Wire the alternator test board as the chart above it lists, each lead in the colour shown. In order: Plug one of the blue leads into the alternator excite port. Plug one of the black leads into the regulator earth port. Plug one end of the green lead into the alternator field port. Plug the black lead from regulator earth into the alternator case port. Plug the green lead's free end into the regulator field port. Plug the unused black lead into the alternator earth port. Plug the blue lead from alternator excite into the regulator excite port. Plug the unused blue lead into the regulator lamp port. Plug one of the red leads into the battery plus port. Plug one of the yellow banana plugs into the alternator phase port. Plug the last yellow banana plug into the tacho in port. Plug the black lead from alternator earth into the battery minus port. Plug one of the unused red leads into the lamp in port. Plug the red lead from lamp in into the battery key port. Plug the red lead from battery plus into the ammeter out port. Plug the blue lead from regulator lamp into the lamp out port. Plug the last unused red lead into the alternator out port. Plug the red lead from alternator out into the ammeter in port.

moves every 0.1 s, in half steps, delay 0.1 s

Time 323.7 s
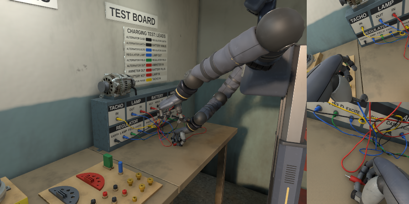C512 R534624522475595481440500580000t519536605i519557607m507543569r490540561l479539555e610564574 L518563454508598519592500461041t515492618i515415618m506456575r490460566l479461559e572483370

Rm500500497l500500498
Rm500500497r500501497l500500498
R500498500
R500492500m500501498l500501499e492494503
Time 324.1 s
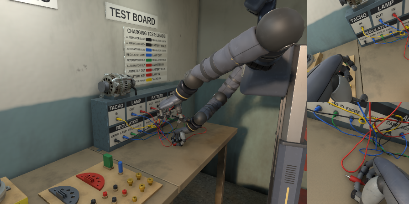C512 R534624522475595481440500580000t519536606i519557607m507543565r491541557l479539553e610564574 L518563454508598519592500461041t515492618i515415618m506456575r490460566l479461559e572483370

R500486500
R500480500m500501499r499501499l500501499
R500476500
R501472502
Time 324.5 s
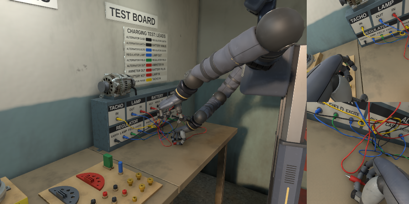C512 R534621522475595481440500580000t519537606i519557607m507545563r490542556l479540552e609563575 L518563454508598519592500461041t515492618i515415618m506456575r490460566l479461559e572483370

R501474502r500501499l500501499
R498484501
hold
R500500500
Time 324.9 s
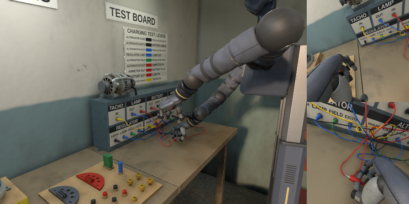C512 R534616522475595481440500580000t519537605i519557607m507545563r490543555l478542551e609562576 L518563454508598519592500461041t515492618i515415618m506456575r490460566l479461559e572483370

hold
hold
R504494502500502500500
R507486503499506498500
R509474503497510500500
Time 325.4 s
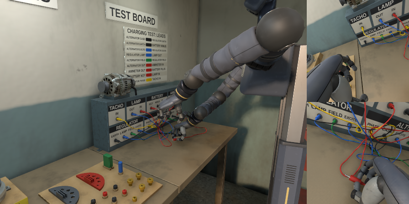C512 R534615523475595481442501581000t520537605i519557607m507545563r490543555l478542551e609563576 L518563454508598519592500461041t515492618i515415618m506456575r490460566l479461559e572483370

R513462505496514498500e499498506
R521448512493518497500e500496510
R526436521493524497500e506498513
R535428532491526497500e511500516
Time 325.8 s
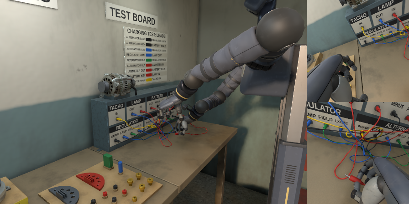C512 R538604525474595481453505588000t520537605i519557607m507545563r490543555l478542551e610562578 L518563454508598519592500461041t515492618i515415618m506456575r490460566l479461559e572483370

R538424544491528497500e517498525
R541426559492528499500e523496533
R542434568492528499500e528496537
R539450570492524499500e523486547
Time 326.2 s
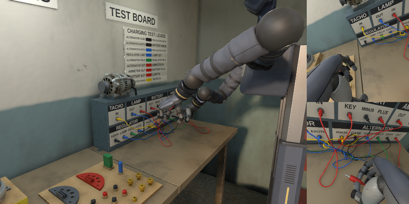C512 R547589537471593480472512595000t520537605i519557607m507545563r490543555l478542551e615562584 L518563454508598519592500461041t515492618i515415618m506456575r490460566l479461559e572483370

R533462565493522500500e493444581
R530468572493522500500e486424595
R532472585492526499500e518440585
R536476594490528500500e551464567
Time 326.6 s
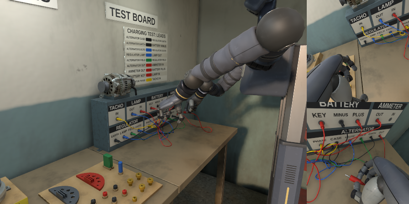C512 R554581552467592479489518598000t520537605i519557607m507545563r490543555l478542551e616550602 L518564454508598519592500461041t515492618i515415618m506456575r490460566l479461559e572483370

R535480600491528501500e568472560
R534486601491528501500t501524483i506476481e574472553
R529492601491528501500e576468549
R525498602491528501500e577464544
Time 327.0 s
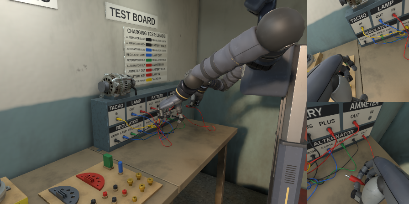C512 R561578574462590480509525596000t519537605i519557607m507545563r490543555l478542551e632544614 L518563454508598519592500461041t515492618i515415618m506456575r490460566l479461559e572483370

R523502603492528503500e576460539
R520504603492528503500e571458536
R519508604492528503500e564458529
R514510605493530505500e558460523
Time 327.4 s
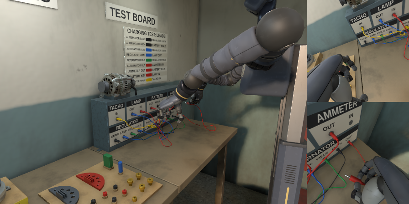C512 R565579596456588483528531591000t519537605i519557607m507545563r490543555l478542551e647535621 L518563454508598519592500461041t515492618i515415618m506456575r490460566l479461559e572483370

R510512605492528506500
R506514603492528506500
R500516602493528505500
R493514595495526506500
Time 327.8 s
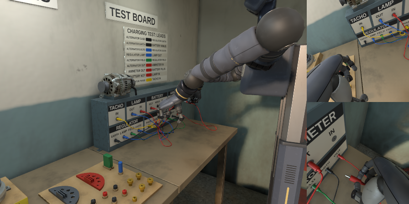C512 R566582619450586488545538581000t519537605i519557607m507545563r490543555l478542551e656528624 L518563454508598519592500461041t515492618i515415618m506456575r490460566l479461559e572483370

R485512584495524506500
R482510569496520505500
R478508552498514504500
R479504536498508501500
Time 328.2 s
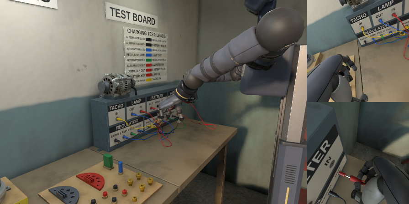C512 R562584634445583493555542572000t519537605i519557607m507545563r490543555l478542551e654529624 L518563454508598519592500461041t515492618i515415618m506456575r490460566l479461559e572483370

R483500524500504500500
R489500512
hold
hold
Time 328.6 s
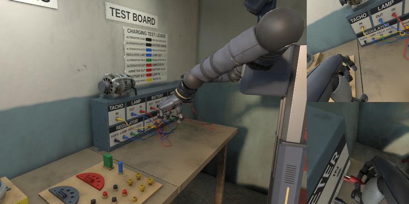C512 R560584638445583494556542571000t519537605i519557607m507545563r490543555l478542551e652530624 L518563454508598519592500461041t515492618i515415618m506456575r490460566l479461559e572483370

hold
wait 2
R497498502500502500500
R493494505
R490494507
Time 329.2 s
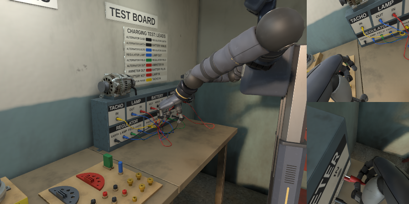C512 R559584638445583494557542571000t519537605i519557607m507545563r490543555l478542551e651530624 L518563454508598519592500461041t515492618i515415618m506456575r490460566l479461559e572483370

R491496509501502502500e492496503
R493500507
R492498506t501523483i506476480
R493498505
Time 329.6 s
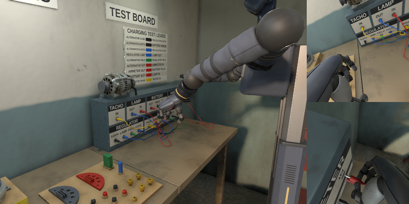C512 R557583640444583495557542570000t519537605i519557607m507545563r490543555l478542551e649530624 L518563454508598519592500461041t515492618i515415618m506456575r490460566l479461559e572483370

R495498506
R496496505501500502500
R498492504502502503500
R496488505503502505500
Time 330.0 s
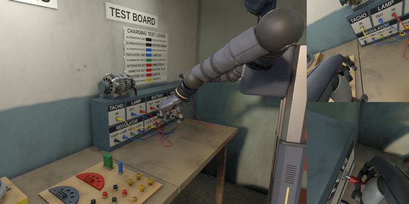C512 R556583641443582496557543570000t518537606i519557607m507545563r490543555l478542551e649530624 L518563454508598519592500461041t515492618i515415618m506456575r490460566l479461559e572483370

R495486506503502505500
R489488508505504507500
R484488509506504508500
R481490511
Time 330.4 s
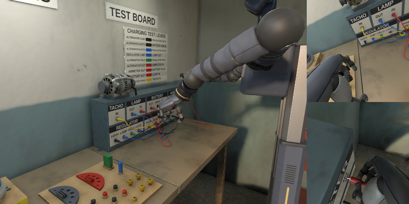C512 R555581642441580499557543570000t516537606i518558608m507545563r490543555l478542551e649530624 L518563454508598519592500461041t515492618i515415618m506456575r490460566l479461559e572483370

R480490514
R480490514
R481492511
hold
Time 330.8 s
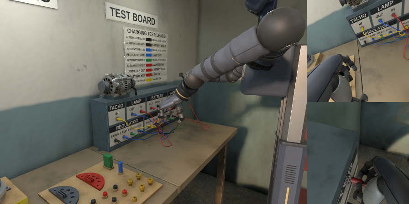C512 R554581643440580500557543570000t515537605i518558608m507545563r490543555l478542551e647531623 L518563454508598519592500461041t515492618i515415618m506456575r490460566l479461559e572483370

hold
hold
R494494502t504518489i505479485
R498494497t501506497i501492496
R501494494t500499500i500501500
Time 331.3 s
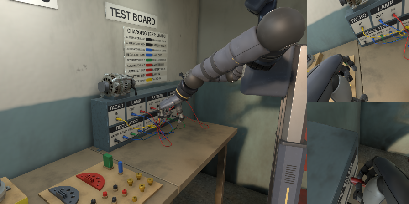C512 R554581643440580500557543570000t515537606i518558608m507545563r490543555l478542551e648531624 L518563454508598519592500461041t515492618i515415618m506456575r490460566l479461559e572483370

R501492494t500498500i500502500
R504490495t500497499i500503499 L500500497
R509488496502498499500t500495500i500502499
R520478493502492496500t501495501i500502499m500499505r500499504l500499504
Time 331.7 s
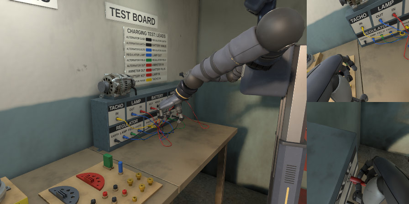C512 R555579642440580500556543571006t515533605i518563608m507545563r490543555l478542551e649530624 L518563454508598519592500461041t515492618i515415618m506456575r490460566l479461559e572483370

R528468491501480494500t501495501i499504499m500500506l500499503
R534458486503464491500t501488501i499511500m500500506r500498507l501498505
R537452479508450487500t499483505i497518506m499500506r500499504l500500503
R532446473511440485500t498482511i498518511l500500503
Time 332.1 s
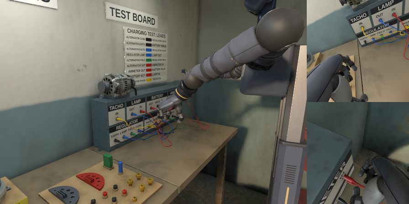C512 R562571639446584489540537584024t516520608i516574610m506544571r490541562l478540556e657522627 L518563454508598519592500461041t515492618i515415618m506456575r490460566l479461559e572483370

R526446467512438486500m500500503r500500502
R518446463514436488500t498494505r500500502l501500502
R516448460515436487500r500500502
R514448456516438489500t501499500r500500502
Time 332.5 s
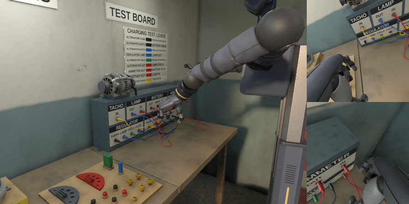C512 R567560631464590477500525597042t513508617i515586619m506544574r490541564l479540558e665511628 L518563454508598519592500461041t515492618i515415618m506456575r490460566l479461559e572483370

R510450454517438493500l500499501
R507450454518438495500
R507450454519438496500
R507450454520438498500
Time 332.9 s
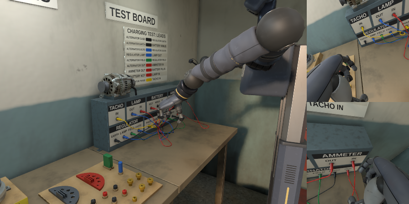C512 R569549621479595477457512589042t515508617i515586619m506544574r490540566l478539559e670504628 L518563454508598519592500461041t515492618i515415618m506456575r490460566l479461559e572483370

R507452454519440499500
R507458461516446501500
R507464468514456502500
R507474478509472503500
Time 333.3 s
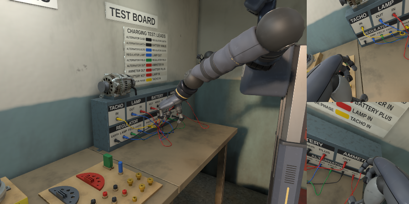C512 R571540612487598483426502567042t515508617i515586619m506544574r490540566l478539559e674497628 L518563454508598519592500461041t515492618i515415618m506456575r490460566l479461559e572483370

R505484487504486502500
hold
hold
hold
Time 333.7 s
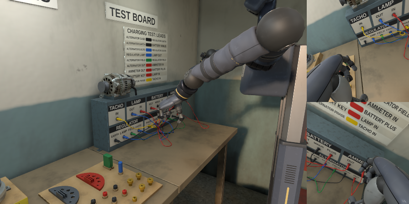C512 R572538611487598484421500562042t515508617i515586619m506544574r490540566l478539559e675496627 L518563454508598519592500461041t515492618i515415618m506456575r490460566l479461559e572483370

hold
hold
hold
hold
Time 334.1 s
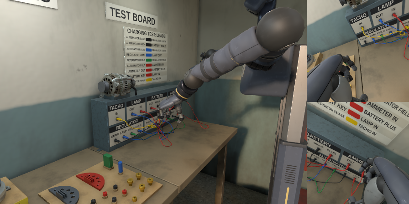C512 R572538611487598484422500562042t515508617i515586619m506544574r490540566l478539559e675496627 L518563454508598519592500461041t515492618i515415618m506456575r490460566l479461559e572483370

hold
hold
hold
hold
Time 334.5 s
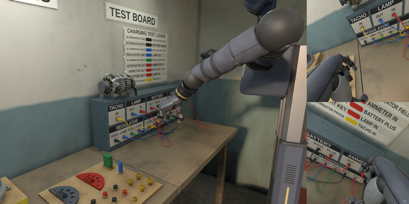C512 R572538611487598484422500562042t515508617i515586619m506544574r490540566l478539559e676496627 L518563454508598519592500461041t515492618i515415618m506456575r490460566l479461559e572483370

done
